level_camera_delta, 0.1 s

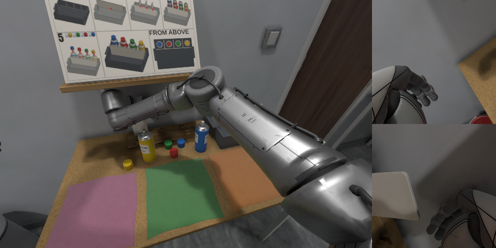R -151 422 609, 70 69 19, -26 0 96, 28, tips 15 29 134, 25 73 135, 6 72 135, -11 73 131. L -494 297 230, -12 99 -6, 40 -1 -92, 69, tips 12 -8 134, 25 -93 135, 6 -93 135, -11 -94 131. Base. Head -15 38. Camera 545, 0 62 79, 100 0 0

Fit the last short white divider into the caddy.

R486501496500500500499t500500500i501501500m500500500r500500500 L500500500500500500501t500500500i500500500m500500500r500500500 B500500500
